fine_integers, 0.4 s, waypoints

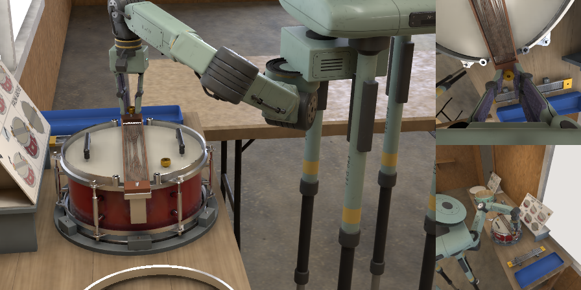R 610 -87 1014, 0 0 -100, 92 -39 0, 19. Base. Camera 825 1581 1658, -23 -88 -41, -97 25 1
61046,-8662,101384,-26133,-17402,4,1950,0,0,0

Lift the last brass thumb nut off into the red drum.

60184,-6960,102823,-25759,-17962,1,1224,2,1,1
